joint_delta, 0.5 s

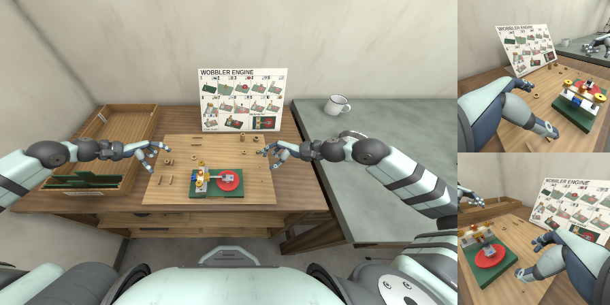R joints 64 71 120 120 44 -12 -44, 440 -142 140, -25 67 -69, 94 35 0, 52, tips 14 7 105, 17 79 107, 4 65 103, -9 34 56. L joints 130 81 45 110 32 -32 -50, 440 248 142, -25 -67 -69, -94 35 1, 81, tips 13 11 103, 20 -89 104, 6 -90 105, -8 -34 56. Torso joints 750. Base. Head 0 53. Camera 128 0 596, 60 0 -80, 0 -100 0

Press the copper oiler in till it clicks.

R500500500500500500500528t499483499i503511498m501524502r500500500 Lt500500500i499501500m499500500r500500500 B500500500
